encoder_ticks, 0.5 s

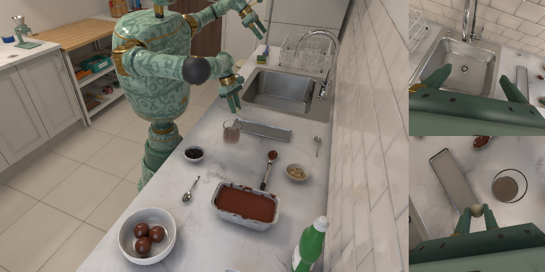R joints 103 15 -107 114 -142 102 87, 431 -38 116, 39 -11 -91, -28 -96 0, 28. L joints 65 91 -31 136 -133 97 21, 417 381 330, 71 6 -70, 8 -100 0, 110. Torso joints 383. Base. Camera 687 -973 716, -31 72 -62, 91 40 0
3218,2214,836,3342,429,3203,3036,28,2792,3079,1693,3594,533,3153,2286,110,383,0,0,2048

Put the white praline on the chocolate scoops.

3331,2441,860,3566,487,3245,2983,27,2793,3078,1694,3594,531,3155,2286,110,383,0,0,2048
